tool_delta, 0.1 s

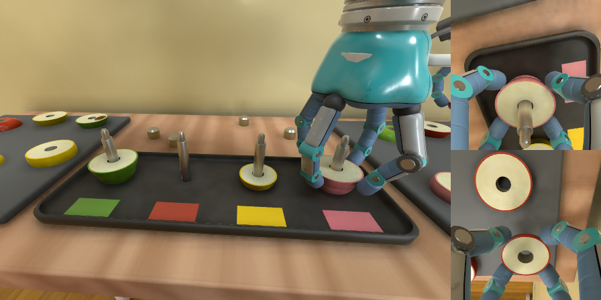R 401 96 320, 0 100 -1, 74 1 67, 39, tips 0 -26 123, 25 0 123, 0 26 123, -26 0 123. L 120 122 174, 1 100 -1, 50 -1 -86, 50, tips 0 31 123, 32 0 123, 0 -32 123, -31 0 123. Base. Head -2 30. Camera 154, 0 50 87, 100 0 0

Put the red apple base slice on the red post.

R517464493500500500485t500502500i496500499m500497499r505500498 L500500493500500500507t500504500i505500500m500496500r496500500 B500500500 E501500
